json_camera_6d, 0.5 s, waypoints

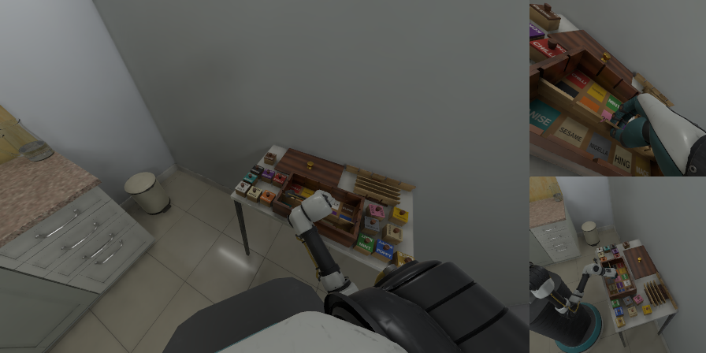R 217 134 747, 8 62 78, 51 -70 50, 0, tips 15 40 124, 25 54 125, 5 55 125, -10 40 61, -19 35 58. Base. Camera 699, 0 -68 -74
{"arm": {"position": [0.217, 0.134, 0.747], "rotation": [-0.856, -0.357, 0.374, 0.511, -0.698, 0.502], "gripper": 0.000, "thumb": [0.015, 0.040, 0.124], "index": [0.025, 0.054, 0.125], "middle": [0.005, 0.055, 0.125], "ring": [-0.010, 0.040, 0.061], "little": [-0.019, 0.035, 0.058]}, "base": [0.000, 0.000, 0.000]}

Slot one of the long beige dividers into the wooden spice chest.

{"arm": {"position": [0.217, 0.143, 0.757], "rotation": [-0.856, -0.357, 0.373, 0.510, -0.699, 0.501], "gripper": 0.000, "thumb": [0.020, 0.075, 0.106], "index": [0.021, 0.040, 0.118], "middle": [0.005, 0.039, 0.117], "ring": [-0.010, 0.040, 0.062], "little": [-0.018, 0.035, 0.058]}, "base": [0.000, 0.000, 0.000]}
